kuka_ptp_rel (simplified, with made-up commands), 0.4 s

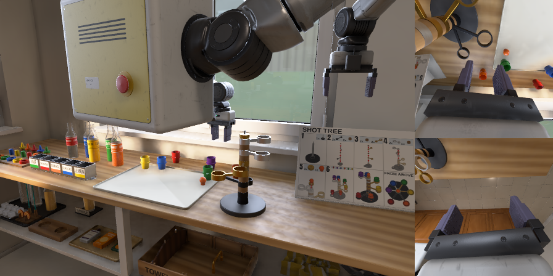R joints -21 125 16 124 114 -65 20, 398 -364 1238, 0 0 -100, 34 -94 0, 94. L joints 88 26 -107 111 82 -73 -91, 442 66 1045, 0 0 -100, -6 100 0, 42. Torso joints 559. Base. Camera -432 -508 1294, 78 58 -23, 59 -81 0

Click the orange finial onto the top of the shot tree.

R: PTP_REL {A1 -0.33, A2 -0.01, A3 -0.07, A4 0.06, A5 -0.30, A6 0.34, A7 0.14}
L: PTP_REL {A1 -7.27, A2 5.23, A3 -5.18, A4 -7.24, A5 -6.92, A6 8.22, A7 -4.40}
SET_torso({t1 2.6})
